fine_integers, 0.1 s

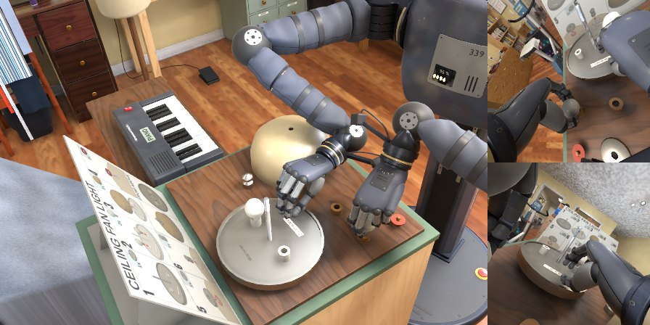R 543 -132 61, 68 -3 -74, 73 -15 67, 17, tips 15 31 124, 23 64 125, 6 64 125, -10 40 66, -21 39 60. L 474 8 68, 0 0 -100, -100 -2 0, 34, tips 15 -21 124, 24 -70 126, 7 -70 125, -10 -41 57, -22 -41 52. Camera 1018 266 778, -49 -55 -67, -68 73 -9
54283,-13187,6051,19324,16494,7238,1748,1517,3147,12380,2339,6388,12529,613,6401,12516,-974,4044,6620,-2147,3915,5964,47427,760,6782,22413,-21982,-66,3365,1455,-2149,12437,2413,-7003,12563,667,-7026,12498,-968,-4098,5712,-2168,-4102,5152

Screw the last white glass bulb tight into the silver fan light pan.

54351,-13123,5230,19343,16562,7164,3130,1617,1728,12587,2361,6423,12609,610,6428,12598,-979,4055,6649,-2121,3913,6013,47652,689,8069,22508,-21885,-68,1888,1556,-3339,12232,2313,-6303,12363,567,-6426,12298,-968,-4198,5612,-2137,-4107,5120
